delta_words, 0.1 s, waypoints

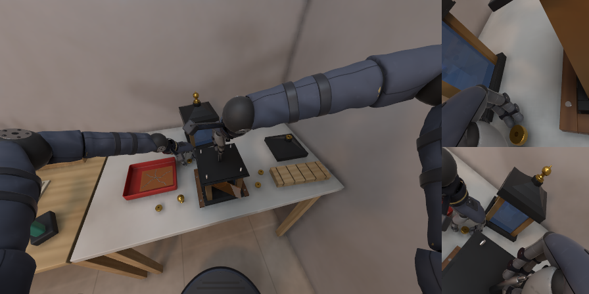R -3 362 356, 0 100 0, -26 0 97, 4, tips 15 35 124, 24 54 125, 6 54 125, -10 40 62, -21 40 56. L -158 575 482, 0 100 2, -63 2 -78, 34, tips 15 -22 125, 24 -72 126, 6 -72 125, -9 -40 66, -21 -39 59. Base. Head 0 45. Camera 590, 0 70 71, 100 0 0

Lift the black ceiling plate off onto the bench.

R up 2 ccw 1 tipright 1 close 4t500507498i499496498m500497499r500500497l500500498 L down 2 away 1 tipnear 1 open 1t499501500i499500500m500499500r500500500l500500500 B500500500 E502503
